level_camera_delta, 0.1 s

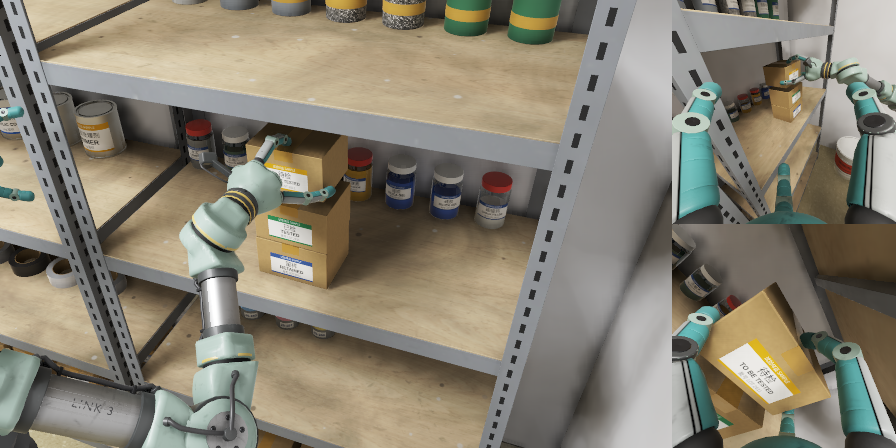R -93 511 870, 36 0 93, 81 -50 -31, 124, tips 0 -83 144, 21 16 148, -84 56 135. L -532 477 813, 98 7 19, 20 -42 -88, 142, tips 0 82 147, 71 -41 147, -71 -41 147. Camera 780, 0 60 80, 100 0 0

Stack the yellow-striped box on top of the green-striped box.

R508509491501500500485t502527506i466480478m538479516 L500500500500500500500
